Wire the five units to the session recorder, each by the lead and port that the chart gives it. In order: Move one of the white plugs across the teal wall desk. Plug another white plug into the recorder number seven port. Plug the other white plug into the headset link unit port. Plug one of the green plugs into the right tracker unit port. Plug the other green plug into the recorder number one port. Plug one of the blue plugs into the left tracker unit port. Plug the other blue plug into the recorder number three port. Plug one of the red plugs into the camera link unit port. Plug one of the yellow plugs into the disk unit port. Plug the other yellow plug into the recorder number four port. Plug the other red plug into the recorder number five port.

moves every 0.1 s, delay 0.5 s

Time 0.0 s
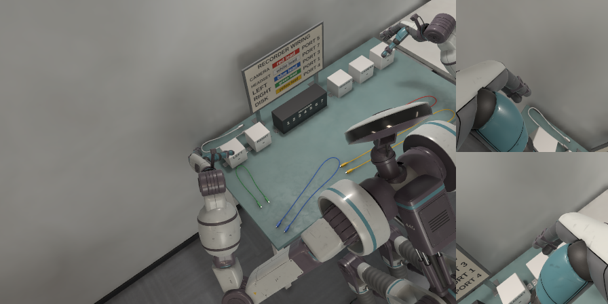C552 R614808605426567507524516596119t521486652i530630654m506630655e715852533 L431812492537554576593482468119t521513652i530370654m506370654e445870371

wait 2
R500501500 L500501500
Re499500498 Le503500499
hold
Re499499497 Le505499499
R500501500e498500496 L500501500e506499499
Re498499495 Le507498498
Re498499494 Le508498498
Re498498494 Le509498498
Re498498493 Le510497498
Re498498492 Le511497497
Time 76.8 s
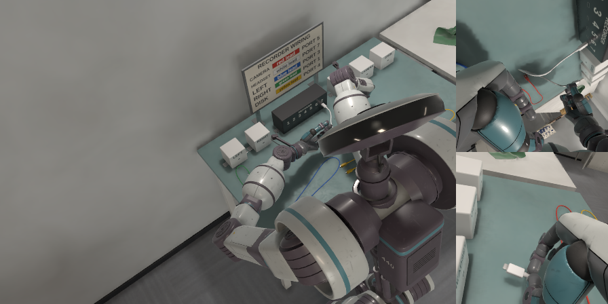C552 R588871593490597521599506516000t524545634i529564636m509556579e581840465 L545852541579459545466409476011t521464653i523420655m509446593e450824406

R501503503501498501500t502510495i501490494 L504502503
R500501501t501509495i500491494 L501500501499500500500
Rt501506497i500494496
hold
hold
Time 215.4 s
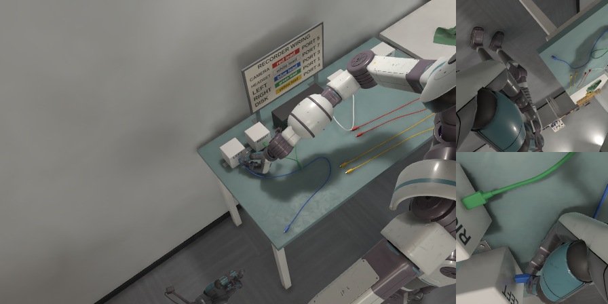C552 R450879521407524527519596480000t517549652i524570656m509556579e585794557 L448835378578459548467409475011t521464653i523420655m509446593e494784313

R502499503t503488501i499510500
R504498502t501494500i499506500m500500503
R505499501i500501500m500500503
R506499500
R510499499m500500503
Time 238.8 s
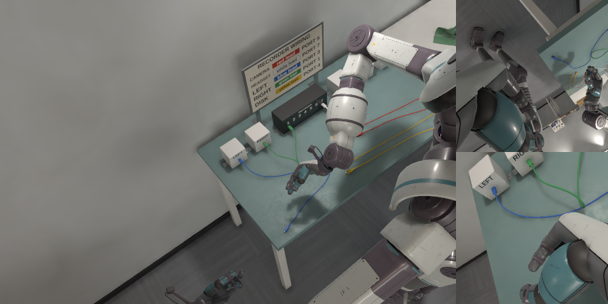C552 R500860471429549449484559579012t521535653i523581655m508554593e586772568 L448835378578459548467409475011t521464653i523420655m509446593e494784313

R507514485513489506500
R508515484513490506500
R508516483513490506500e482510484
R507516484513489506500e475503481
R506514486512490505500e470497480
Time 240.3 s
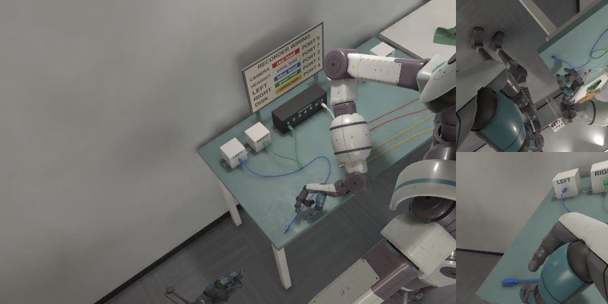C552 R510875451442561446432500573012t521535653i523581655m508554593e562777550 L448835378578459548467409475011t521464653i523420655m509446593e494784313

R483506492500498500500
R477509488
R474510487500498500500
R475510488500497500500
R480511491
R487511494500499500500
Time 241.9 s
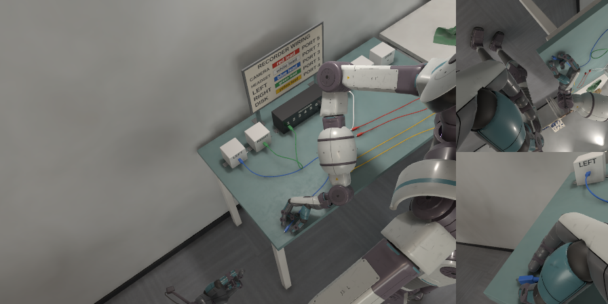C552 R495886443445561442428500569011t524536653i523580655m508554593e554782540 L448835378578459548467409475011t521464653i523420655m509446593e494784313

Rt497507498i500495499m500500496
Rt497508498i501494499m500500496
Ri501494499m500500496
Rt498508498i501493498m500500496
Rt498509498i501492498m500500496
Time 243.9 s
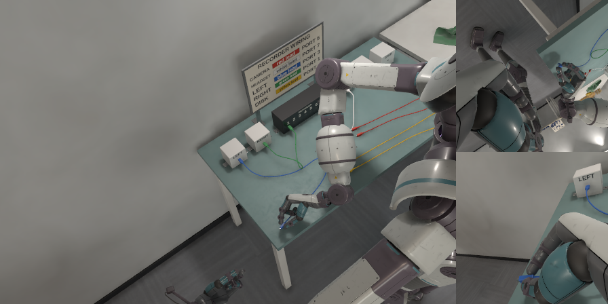C552 R490871440438557446434500575000t523545652i524571654m509556579e553779540 L448835378578459548467409475011t521464653i523420655m509446593e494784313

R500479517488512509500t501510497m500501500
R502483522487511509500t501511497e515509510
R506488529486510508500
R509491534485510507500
R512493536484510506500t501510497i501491497
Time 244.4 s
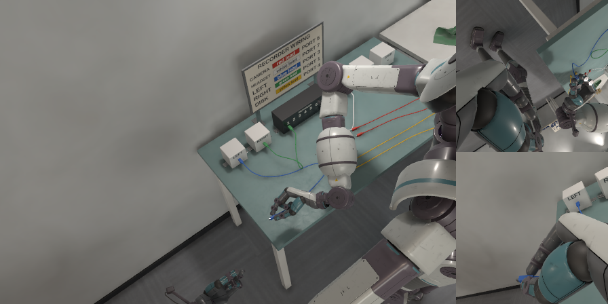C552 R484853441419537455452504588000t524546652i525571654m509555579e554783539 L448835378578459548467409475011t521464653i523420655m509446593e494784313

R512494537484509506500t501511496i501489496
R512494537484509506500
R512495537484509506500
R513497537484508505500e530500520
R514499537484508504500
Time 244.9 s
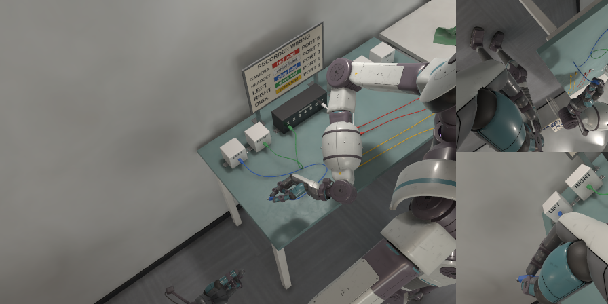C552 R487844456407515465469522593000t524546653i525571654m509556579e564788546 L448835378578459548467409475011t521464653i523420655m509446593e494784313

R515501537483508502500
R516503537483508501500
R517505537483508500500
R517507537483507500500e536490519
R516505537483507500500e536486519
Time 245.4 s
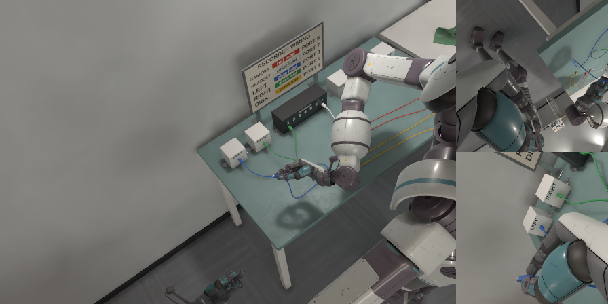C552 R494841476402497479480546586000t524546652i524571654m509556579e582789557 L448835378578459548467409475011t521464653i523420655m509446593e494784313

R516505538483507500500t502511497e537485518
R517506538483507499500e538485517
R518506537483507499500e539483516
R517504537483507500500e539481514
R516505537483507500500e538480512
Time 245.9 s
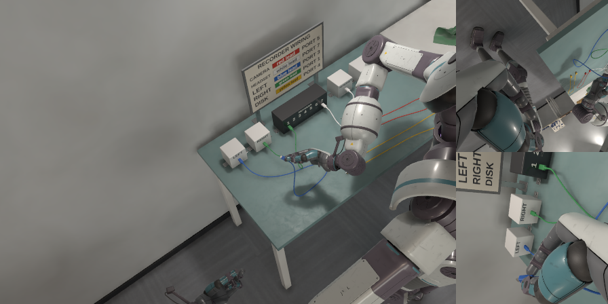C552 R502843497401491495490572569000t524546652i524571654m509556579e601787568 L448835378578459548467409475011t521464653i523420655m509446593e494784313

R515509536484506499500e536482510
R514510534485506498500e532483509
R513513532486506498500e528485506
R511515530488505498500e524487504
R510517529489505498500e520489503
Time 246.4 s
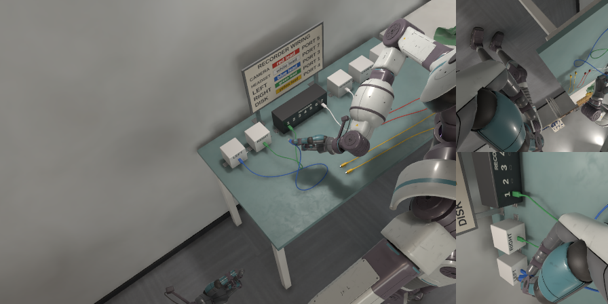C552 R512846518401492511497590543000t525546653i524571654m509556579e622778576 L448835378578459548467409475011t521464653i523420655m509446593e494784313

R510519528489505497500
R509518528489505497500
R509517529489505497500
R509519528489505498500
R509519529489505498500
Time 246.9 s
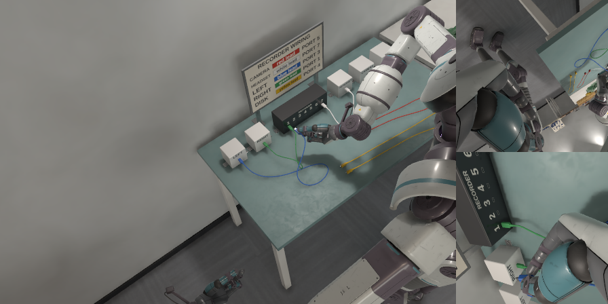C552 R519853536403499523503598518000t525546653i524571654m509556579e638770579 L448834378578459548467409475011t521464653i523420655m509446593e494784313

R510519528489505497500
R510518528489504497500
R508516524490504498500
R507513521492504498500
R505509514494502498500
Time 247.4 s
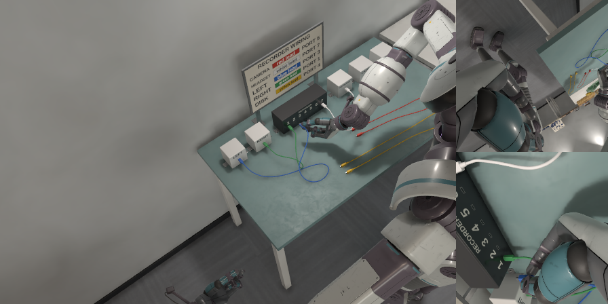C552 R524865553406509532508600495000t525546653i524571654m509556579e648766580 L448835378578459548467409475011t521464653i523420655m509446593e494784313

R503505509496501499500t502506498i501493498
R501503504t500503499i500497499
hold
hold
Rm500499501
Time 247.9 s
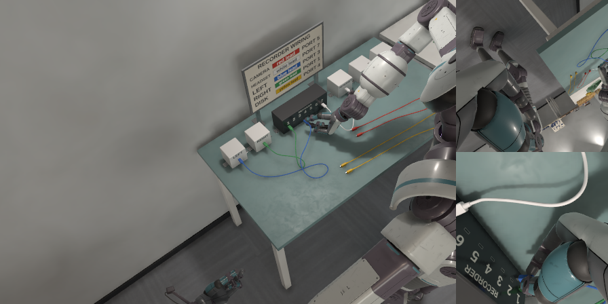C552 R529873565409518537510597479000t525546653i524571654m509556579e652763580 L448835378578459548467409475011t521464653i523420655m509446593e494784313

R500500500
R498502501
R496504503499500500500
R494507505498500500500
R492508507498499500500
R493507507498499500500
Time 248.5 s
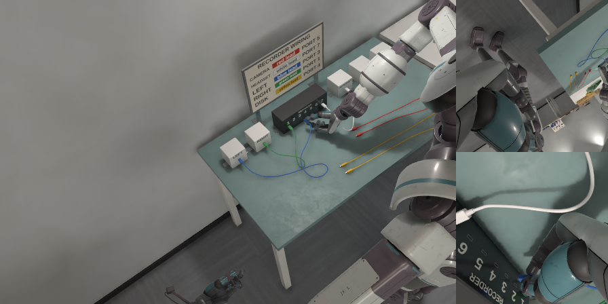C552 R529874566409519537511597476000t525546653i524571654m509556579e653763580 L448835378578459548467409475011t521464653i523420655m509446593e494784313

R495504506
R497501504
R499500502
R500500501
hold
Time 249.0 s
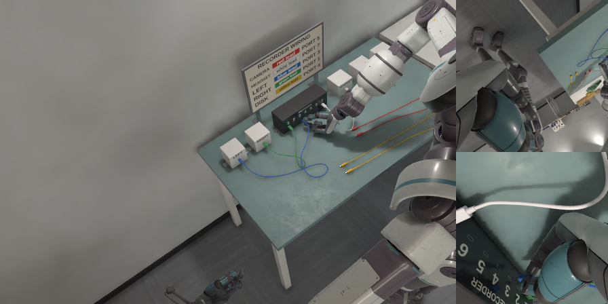C552 R526878569409520535511596474000t525546653i524571654m509555580e650764580 L448835378578459548467409475011t521464653i523420655m509446593e494784313

hold
R498501502
R497501503
R498501503
R499500502
R498500501
R497501501e495498501
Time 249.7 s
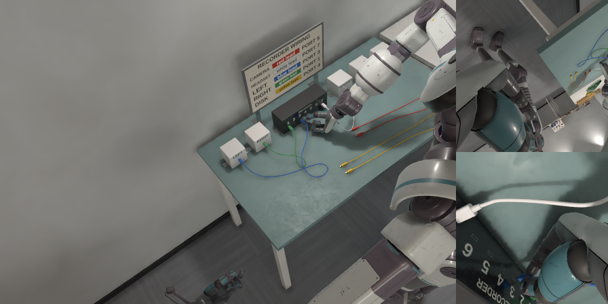C552 R525878570409520535511596473000t525546653i524571654m509555580e649764580 L448835378578459548467409475011t521464653i523420655m509446593e494784313

Rt501505499i501494499
R497501501t501506498i501492498m500501499
R498502500t501505499i501494498
R498501501t501506498i501493497
R498501502t501508498i501492497
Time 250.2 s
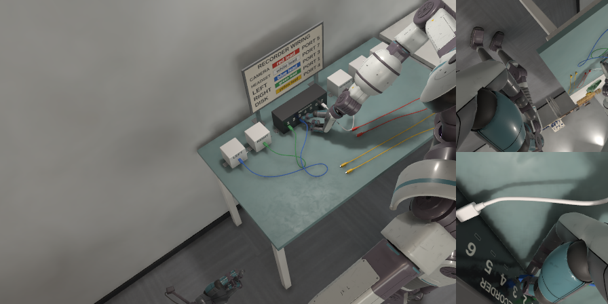C552 R524878571409520535511596474000t525546653i524572654m509555580e649765580 L448835378578459548467409475011t521464653i523420655m509446593e494784313

Rt502509497i502490497
R498501502t502510497i502489497
Rt503511496i502488496
hold
hold
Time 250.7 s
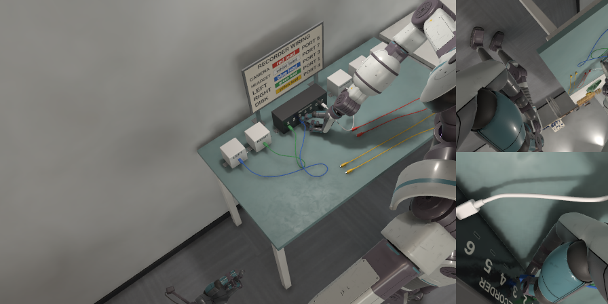C552 R523879571409520535511596474000t524546653i524571654m509556579e647764580 L448835378578459548467409475011t521464653i523420655m509446593e494784313

hold
R498501503
R497501504
hold
hold
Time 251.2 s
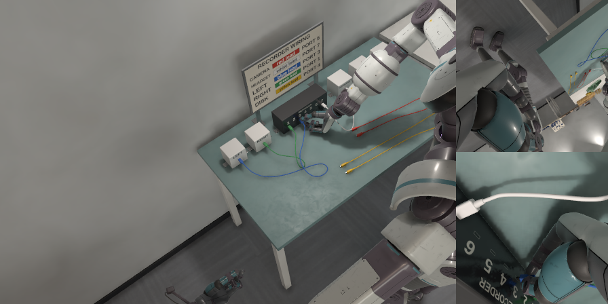C552 R523879571409520535511596474000t524546652i525570654m509556579e647765580 L448835378578459548467409475011t521464653i523420655m509446593e494784313

hold
hold
R499501504t503514496i502485495
R500502505t503515495i502484494
R499502506i503484494
